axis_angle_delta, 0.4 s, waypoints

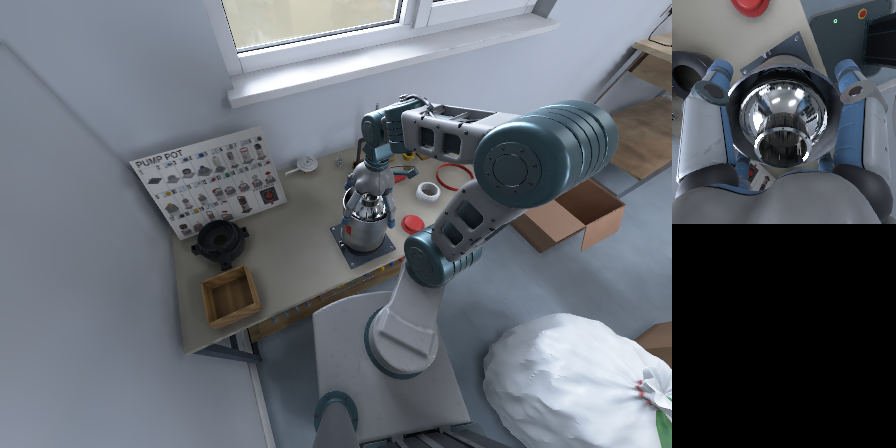R 426 -5 217, 0 0 -100, -54 84 0, 160, tips 0 -93 158, 92 0 158, 0 92 158, -93 0 158. Base. Camera 9 153 784, 53 -8 -84, -14 -99 0

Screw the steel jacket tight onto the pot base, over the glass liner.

position: 0.0 0.0 0.0; rotation: -0.07 -0.06 -1.00 0.5; gripper: 14.8; thumb: 0.0 1.1 0.0; index: -1.2 0.0 0.0; middle: 0.0 -1.1 0.0; ring: 1.2 0.0 0.0
